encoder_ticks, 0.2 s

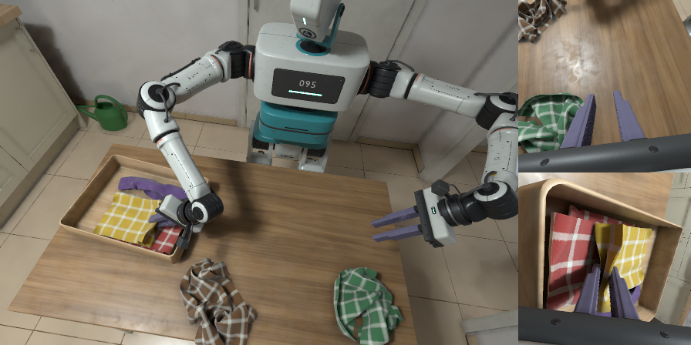R joints 97 31 -122 80 -105 101 55, 508 -396 40, -9 -72 -69, -7 -69 72, 16. L joints 110 59 -111 87 -47 74 -72, 491 237 160, -2 -57 -82, -100 3 0, 30. Torso joints 306. Base. Camera 829 -77 800, -59 -3 -80, -14 99 6
3149,2400,656,2956,849,3192,2674,16,3301,2720,785,3039,1516,2891,1232,30,306,0,0,2048

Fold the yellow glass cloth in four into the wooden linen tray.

3149,2399,655,2956,848,3193,2674,20,3301,2721,785,3039,1516,2891,1232,30,306,0,0,2048
